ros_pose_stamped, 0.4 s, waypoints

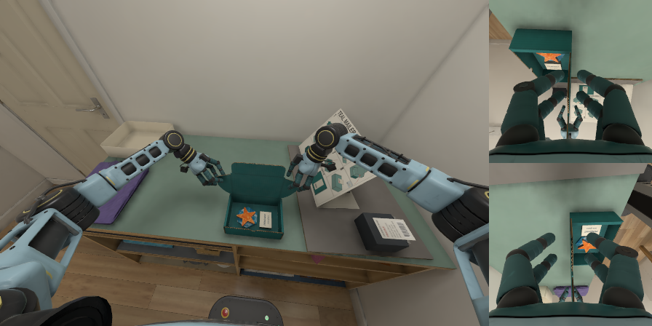R 525 -146 195, -3 26 -96, -100 1 3, 44, tips 19 -29 132, 19 31 131, -19 31 132, -19 -30 131. L 529 151 173, -4 -64 -76, 100 -1 -4, 17, tips 19 17 131, 19 -17 131, -19 -17 131, -19 17 131. Base. Camera 136 8 694, 68 6 -73, 9 -100 0
right_pose: {position: {x: 0.5250, y: -0.1457, z: 0.1947}, orientation: {x: -0.695, y: 0.707, z: 0.104, w: 0.083}}
right_gripper: {position: 0.0439}
right_thumb: {thumb_x: 0.0188, thumb_y: -0.0293, thumb_z: 0.1315}
right_index: {index_x: 0.0186, index_y: 0.0308, index_z: 0.1314}
right_middle: {middle_x: -0.0186, middle_y: 0.0309, middle_z: 0.1315}
right_ring: {ring_x: -0.0186, ring_y: -0.0300, ring_z: 0.1314}
left_pose: {position: {x: 0.5287, y: 0.1515, z: 0.1725}, orientation: {x: 0.664, y: 0.664, z: -0.258, w: 0.227}}
left_gripper: {position: 0.0174}
left_thumb: {thumb_x: 0.0186, thumb_y: 0.0170, thumb_z: 0.1313}
left_index: {index_x: 0.0186, index_y: -0.0167, index_z: 0.1310}
left_middle: {middle_x: -0.0186, middle_y: -0.0171, middle_z: 0.1310}
left_ring: {ring_x: -0.0186, ring_y: 0.0172, ring_z: 0.1308}
base: {forward: 0.0000, left: 0.0000, turn_left: 0.000}

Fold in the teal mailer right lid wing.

right_pose: {position: {x: 0.5237, y: -0.1396, z: 0.1711}, orientation: {x: -0.694, y: 0.707, z: 0.104, w: 0.083}}
right_gripper: {position: 0.0142}
right_thumb: {thumb_x: 0.0188, thumb_y: -0.0161, thumb_z: 0.1301}
right_index: {index_x: 0.0186, index_y: 0.0154, index_z: 0.1294}
right_middle: {middle_x: -0.0186, middle_y: 0.0155, middle_z: 0.1295}
right_ring: {ring_x: -0.0186, ring_y: -0.0146, ring_z: 0.1295}
left_pose: {position: {x: 0.5271, y: 0.1360, z: 0.1547}, orientation: {x: 0.664, y: 0.664, z: -0.257, w: 0.227}}
left_gripper: {position: 0.0180}
left_thumb: {thumb_x: 0.0186, thumb_y: 0.0175, thumb_z: 0.1312}
left_index: {index_x: 0.0186, index_y: -0.0166, index_z: 0.1311}
left_middle: {middle_x: -0.0186, middle_y: -0.0180, middle_z: 0.1310}
left_ring: {ring_x: -0.0186, ring_y: 0.0173, ring_z: 0.1307}
base: {forward: 0.0000, left: -0.0002, turn_left: 0.000}
